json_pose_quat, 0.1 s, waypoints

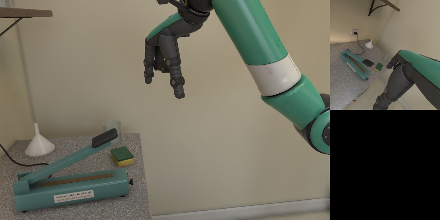R 703 -232 380, 4 -2 -100, 41 -91 3, 83, tips 21 -14 152, 22 124 154, 8 54 95. Camera 782 375 530, -13 -93 -34, -99 14 0
{"arm": {"position": [0.703, -0.232, 0.380], "rotation": [0.013, 0.978, 0.208, 0.019], "gripper": 0.083, "thumb": [0.021, -0.014, 0.152], "index": [0.022, 0.124, 0.154], "middle": [0.008, 0.054, 0.095]}}

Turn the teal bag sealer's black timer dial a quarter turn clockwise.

{"arm": {"position": [0.703, -0.238, 0.367], "gripper": 0.070, "thumb": [0.021, -0.003, 0.153], "index": [0.022, 0.113, 0.154], "middle": [0.008, 0.054, 0.093]}}
